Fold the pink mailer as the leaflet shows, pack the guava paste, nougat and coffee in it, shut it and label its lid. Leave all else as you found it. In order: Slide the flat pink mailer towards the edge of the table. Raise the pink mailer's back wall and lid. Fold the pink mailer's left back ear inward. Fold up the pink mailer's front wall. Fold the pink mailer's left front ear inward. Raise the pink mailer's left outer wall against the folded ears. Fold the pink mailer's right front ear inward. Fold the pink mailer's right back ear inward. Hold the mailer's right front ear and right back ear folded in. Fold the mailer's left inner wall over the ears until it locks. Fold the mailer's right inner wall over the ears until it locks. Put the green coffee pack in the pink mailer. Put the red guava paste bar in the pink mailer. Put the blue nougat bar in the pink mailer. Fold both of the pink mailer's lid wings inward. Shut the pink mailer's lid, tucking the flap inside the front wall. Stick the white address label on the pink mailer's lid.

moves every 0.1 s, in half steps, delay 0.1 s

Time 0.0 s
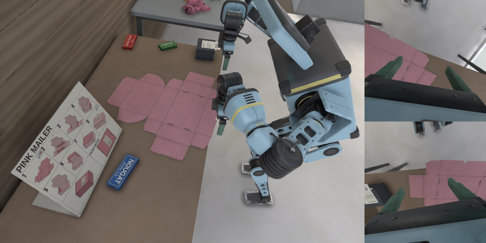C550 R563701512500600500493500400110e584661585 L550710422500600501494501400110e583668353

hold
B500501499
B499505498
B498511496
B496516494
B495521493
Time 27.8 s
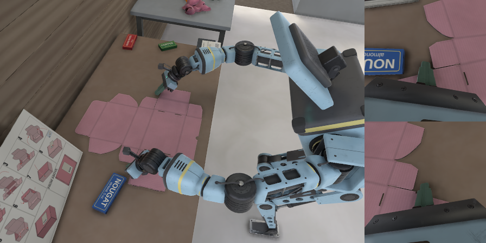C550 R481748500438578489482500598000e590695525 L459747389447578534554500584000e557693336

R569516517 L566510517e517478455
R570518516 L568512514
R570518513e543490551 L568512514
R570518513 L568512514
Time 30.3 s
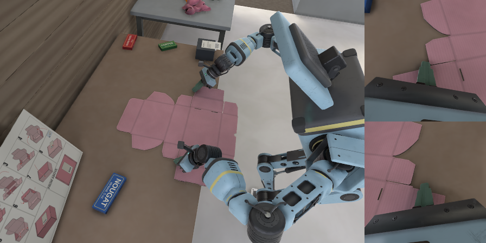C550 R530748509439578488482500598000e625691558 L507746397447578533555501584000e569687310

R498446479501494499540 L486460492503504500500
R508458447501486499540e481474491 L487460496506514503500
R519478417501480499540 L487466502506526505500
R525492403500476497540 L487476505509536508500
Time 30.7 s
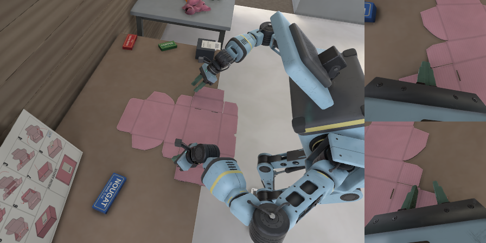C550 R530739503440579486477500597046e623686557 L505739396449578538559499581000e571684308

R527498400500474497539 L486486509513544509500e511500488
R526500401500474497500 L483490506513544509500
R525500406501476499500 L485490505512542511500
R525502408501478499500 L487494505512542511500e501544499
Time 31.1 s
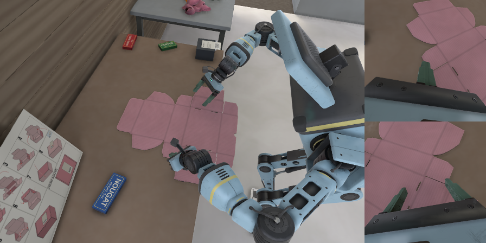C550 R535737481445580475459500591100e615685553 L501735397459570558581498559000e573684306

R525498406500476497500e453496465 L487490505515544511500e497560506
R527498403500474497500e450492459 L487492505515546511500e494560516
R527498400501474499500e452496455 L485488508517544513500
R526508407501476499500e453506451 L481490509523538516500
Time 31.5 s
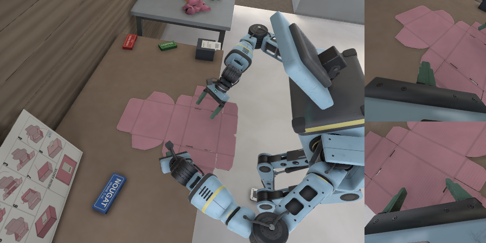C550 R541737460452581467443500582100e605685545 L498733398476561575595501530000e572695307

R520524428500482497500e465514462 L474490511535524518500
R512536454500488497500e476520473 L467494513542514520500
R506538479e490524488 L462492511546508521500
R500536494e495520493 L464492510545504520500
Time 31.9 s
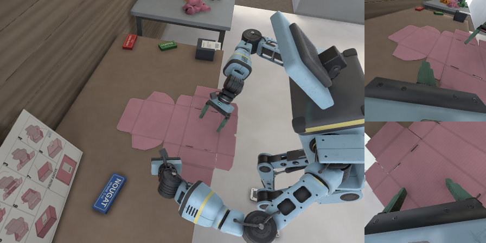C550 R545742444459582461432500573100e597687536 L493731400486538592599509511000e570707314

R499534499e498518496 L471494508537502516500
R497526497e500516500 L479496505526502510500
R499524499e500514500 L489498503514500505500
R497526497e497514494
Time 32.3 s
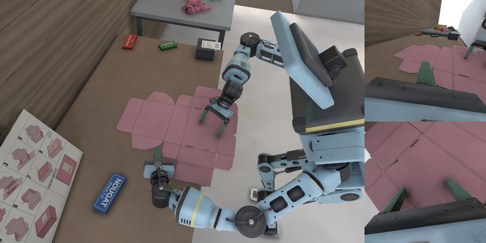C550 R545747443458582461431499573100e596691535 L486729401486509599598517512000e568717324

R497528497500500497500e497512494
hold
hold
hold
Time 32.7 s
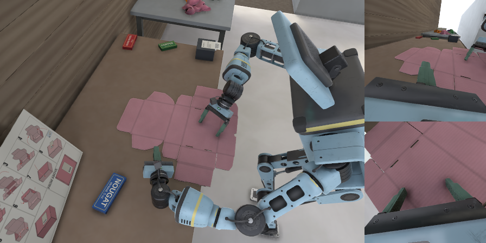C550 R545747443457581460431499573100e596691535 L486729401485507599598518513000e568718325

hold
L494504500
L493504499
hold
hold
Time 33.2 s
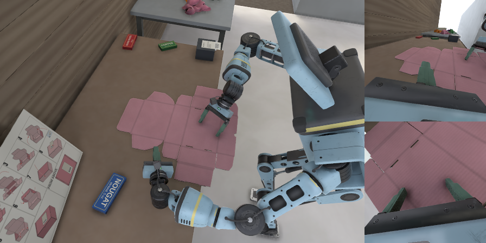C550 R545747443457581460431499573100e596691535 L486729401485507599598518513000e567718325

hold
R497526497501500501500
R497524497503500506500
R497524497506500517500
R497522497507500528500
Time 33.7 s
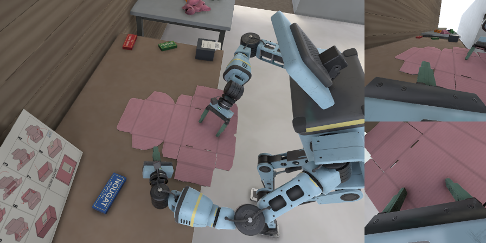C550 R545747443455580461431497573100e597692535 L486729401485507599598518513000e567718325

R496520499510500534500
R494520497510500534500 L497504500
R494518497508500529500e501534493 L497504506
R493518499507500522500e500526492 L495506517
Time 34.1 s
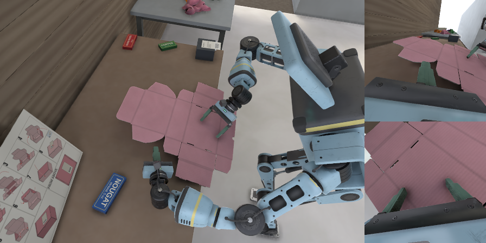C550 R545746443436568464435476572100e598698536 L486729401485507599598518513000e567718325

R491520497505500513500 L494508538
L492510558
L494506568500502500500
L495502564
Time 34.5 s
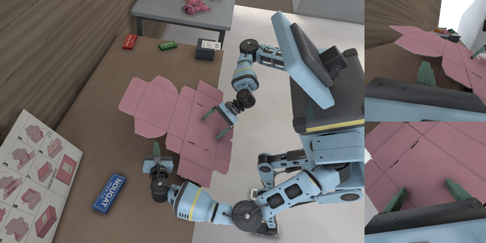C550 R546746443428560466438467571100e599701536 L485730410485507599598518513000e566719330

L498498547
R490522499503502494500 L500496527
R489524500501502484500 L499498513
R490526499498500473500 L499500504500502500500
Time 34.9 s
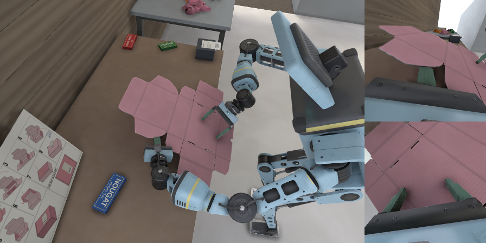C550 R546746443429561466438468571100e598700536 L485730420486507599598518512000e564719335

R490528499496500466500
R492528500494500462500
R493530499493500461500e488474489 L499496501
R496530499493500463500 L506488500501502499500
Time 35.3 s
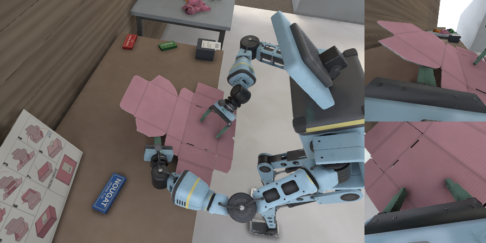C550 R545747443443574464433484572100e597695536 L486730421487507599598518511000e564719336

R499528499495500470500 L527476495501510499500
R500528497496498480500 L551466492501518499500
R501526496497498489500 L570468489500524500500
L586478487500530500500
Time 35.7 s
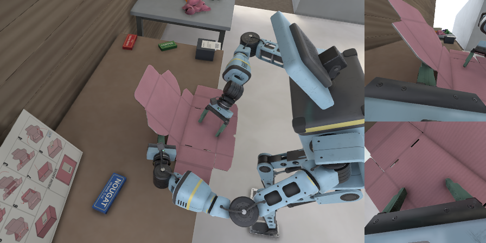C550 R544747443456581462432497573100e596690535 L492725419494507600598518505000e565718331

L596492485500530497500
L596504485500526497500
L589514487499516499500e532504451
L577518490500508500500e535502451
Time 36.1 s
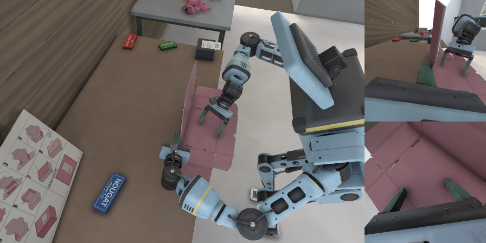C550 R544747443457581461432499573100e596690535 L511722415513507599598517486000e570718321

L554516495
L530510500499504499500
hold
R499526499498500493500 L502502507
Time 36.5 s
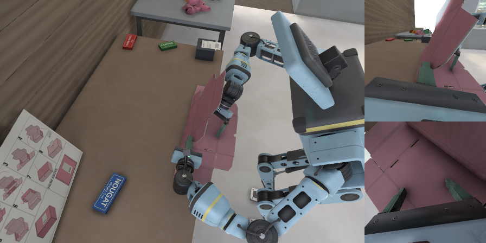C550 R545747443457581461431498573100e596690535 L522724413515506599597518484000e576719313

L476498511
L450494516500500497500
L419502520499490499500
L397516519499482499500
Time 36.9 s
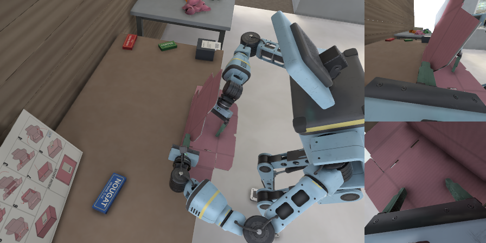C550 R545747443457581460431499573100e596690535 L517722415516507599597517483000e572718317

L396536512494476497500
L405556502484478496500
L427572479468492490500
L450578457455504483500
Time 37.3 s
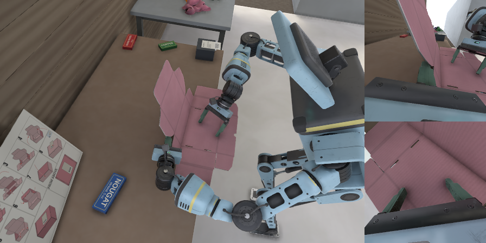C550 R545747443457581460431499573100e596690535 L496729417502512599599515497000e565718330

L473568447457508482500
L490550455467508486500
L496528472480504492500
L498512490
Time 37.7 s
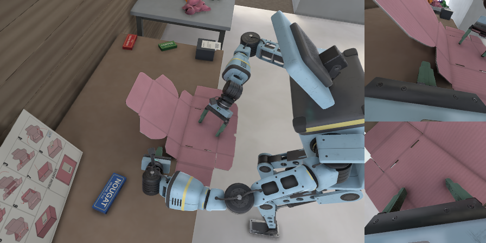C550 R545747443457581460431499573100e596690535 L490742408509539592599502489000e559710339

hold
L497504500
hold
hold
L501504499496500499500
